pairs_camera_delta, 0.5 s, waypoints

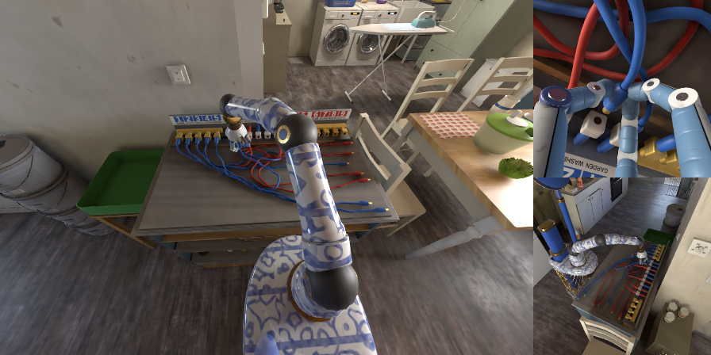R -132 -152 856, -2 41 91, -100 8 -5, 11, tips 0 -17 145, 11 8 142, 1 10 140. Base. Head -4 53. Camera 650, 0 -60 -80

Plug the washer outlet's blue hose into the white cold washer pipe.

position x=-5 y=-20 z=+14 rotation rx=+0.5 ry=+2.7 rz=+3.7 grip=+10 thumb thumb_x=+0 thumb_y=+31 thumb_z=-20 index index_x=-29 index_y=-18 index_z=-24 middle middle_x=+18 middle_y=-21 middle_z=-22
